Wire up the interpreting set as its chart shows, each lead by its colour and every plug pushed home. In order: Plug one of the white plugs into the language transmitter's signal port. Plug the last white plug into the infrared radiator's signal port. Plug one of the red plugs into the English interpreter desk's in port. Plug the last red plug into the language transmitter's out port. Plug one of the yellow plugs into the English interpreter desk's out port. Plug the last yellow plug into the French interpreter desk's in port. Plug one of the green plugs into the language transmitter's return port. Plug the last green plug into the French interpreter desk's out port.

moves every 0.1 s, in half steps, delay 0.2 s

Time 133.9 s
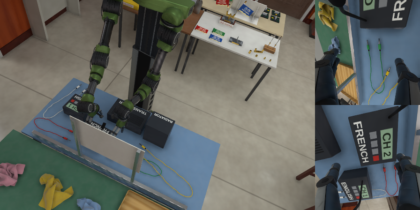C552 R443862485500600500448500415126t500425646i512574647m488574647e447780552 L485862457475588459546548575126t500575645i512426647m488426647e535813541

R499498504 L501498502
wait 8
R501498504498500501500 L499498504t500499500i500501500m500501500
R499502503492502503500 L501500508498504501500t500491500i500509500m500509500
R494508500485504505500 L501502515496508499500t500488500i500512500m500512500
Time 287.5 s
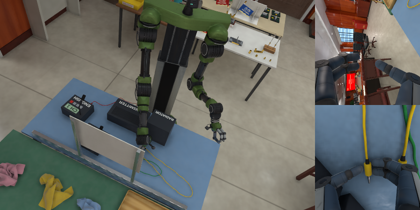C552 R537909461495600501437498423016t500482628i512515630m488515630e523810522 L660837444525526407493597525032t500525630i512476631m488476630e626833571

Rt500498501i500499500m500501500
Rt500501500i500499499m500499499
Rt500502499i500498498m500498498
R498502504
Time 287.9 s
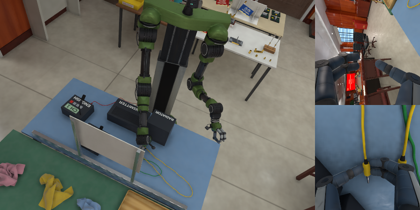C552 R537909461494600501437497423012t500483628i512512631m488513631e523810522 L660837444525526407493597525032t500525630i512476631m488476630e626833571

R498494504
R498484504
R498472504
R498464504t500503499
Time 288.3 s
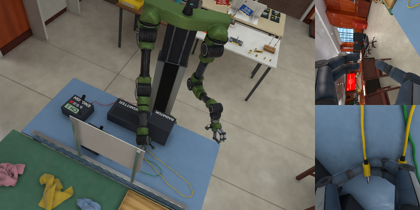C552 R536909461494600501437497423011t500484628i512512630m488512630e523812524 L660837443525526407493597525032t500525630i512476631m488476630e626833571

R500464504
R500470504
R500480502
hold
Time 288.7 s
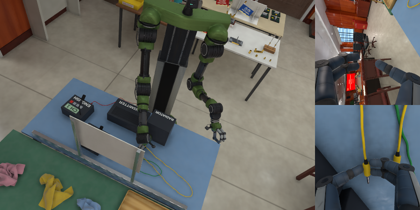C552 R536903462494600501437497423011t500484628i512512630m488512630e523815528 L660837444525526407493597525032t500525630i512476631m488476630e626833571

hold
hold
hold
R498488502494500500500t500506497i500496498m500496498
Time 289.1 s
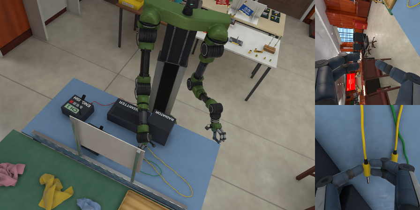C552 R536902461494600501437497423011t500484628i512512630m488512630e523815528 L660837444525526407493597525032t500525630i512476631m488476630e626833571

R494476500488500500500t500509495i500493497m500493497
R480462499476496499500t500510494i500492496
R464454503466492501500m500492497
R448450510460486502500t500509495i500492496
R439450518458482504500
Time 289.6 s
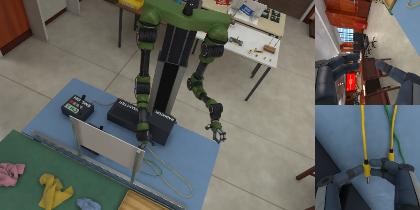C552 R535897461494600492438490422009t500486627i512512630m488512630e521821538 L660837444525526407493597525032t500525630i512476631m488476630e626833571

R433448525460478508500
R429448533462478510500
R426444543463476515500
R424440553463474517500
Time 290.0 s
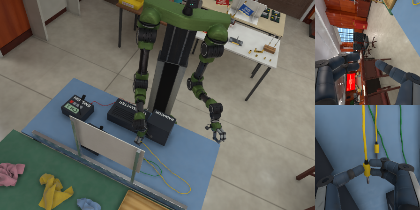C552 R524888463494594467447469421009t500486627i512511630m488511630e519829556 L660837444525526407493597525032t500525630i512476631m488476630e626833571

R423436565465472519500
R423432573469470519500
R421432581473470521500
R421432585477470523500
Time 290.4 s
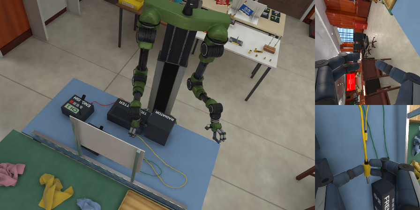C552 R511878472493584446464448423009t500486627i512511630m488511630e518833576 L660837444524526407493597525032t500525630i512476631m488476630e626833571

R420432589483472523500
R422434589487474524500
R422436591491476524500
R422438593493476526500
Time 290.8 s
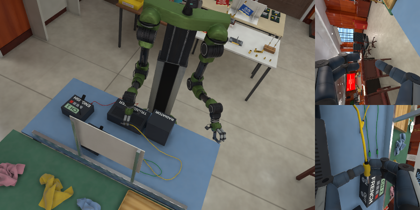C552 R497865486494575434485434426009t500486627i512511630m488511630e522833592 L660837444525526407493597525032t500525630i512476631m488476630e626833570

R420442595497476526500
R420446597501476526500
R418454597507476526500
R416460599513476527500
